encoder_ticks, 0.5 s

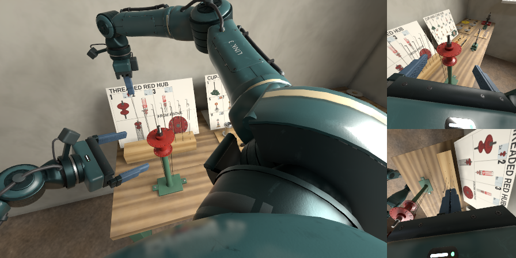R joints 110 43 -120 60 110 -84 -37, 575 -384 345, 1 -1 -100, 76 -65 1, 1. L joints 79 12 -98 93 -44 20 -75, 373 -209 314, -17 -92 -34, -94 25 -21, 110. Torso joints 485. Base. Head -55 43. Camera 77 -68 658, 42 -60 -68, -82 -57 0
3305,2537,687,2731,3299,1089,1623,1,2945,2183,935,3103,1544,2279,1198,110,485,0,0,2048,1419,2537

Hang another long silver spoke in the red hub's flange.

3503,2616,710,2911,3323,937,1657,0,2945,2183,934,3103,1544,2279,1198,110,485,0,0,2048,1420,2537
